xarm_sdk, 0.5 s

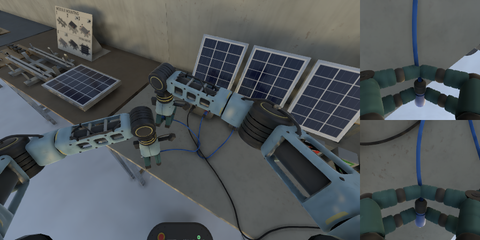R 519 55 975, 2 0 -100, -97 24 -2, 0, tips 19 -4 106, 19 5 106, -19 13 108, -19 -12 107. L 384 106 921, 1 0 -100, -97 -22 -1, 0, tips 19 5 106, 19 -5 106, -19 -12 107, -19 12 107. Base. Head 0 51. Camera 131 2 1459, 63 0 -78, 0 -100 0
right.set_servo_cartesian([518.7, 54.9, 974.8, -178.7, 0.5, -104.2])
right.set_gripper_position(0)
right.move_thumb(18.6, -3.8, 106.1)
right.move_index(18.6, 5.2, 106.4)
right.move_middle(-18.6, 12.6, 107.5)
right.move_ring(-18.6, -11.5, 106.9)
left.set_servo_cartesian([384.2, 106.3, 921.2, -179.4, -0.1, -77.1])
left.set_gripper_position(0)
left.move_thumb(18.6, 4.8, 106.3)
left.move_index(18.6, -5.4, 106.4)
left.move_middle(-18.6, -11.8, 107.1)
left.move_ring(-18.6, 12.3, 107.4)
base.move(0.0, 0.0, 0.0)
head.move(0.1, 50.7)

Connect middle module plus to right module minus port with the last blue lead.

right.set_servo_cartesian([492.6, -4.0, 1022.1, -173.7, 14.6, -130.6])
right.set_gripper_position(1)
right.move_thumb(18.6, 10.8, 91.7)
right.move_index(18.6, -15.7, 80.8)
right.move_middle(-18.6, -11.4, 80.6)
right.move_ring(-18.6, 11.3, 81.0)
left.set_servo_cartesian([398.6, 102.5, 1006.4, -170.8, 5.2, -114.5])
left.move_thumb(18.6, -10.2, 91.3)
left.move_index(18.6, 15.7, 82.2)
left.move_middle(-18.6, 11.1, 82.1)
left.move_ring(-18.6, -11.5, 81.4)
base.move(-0.1, -0.2, 0.0)
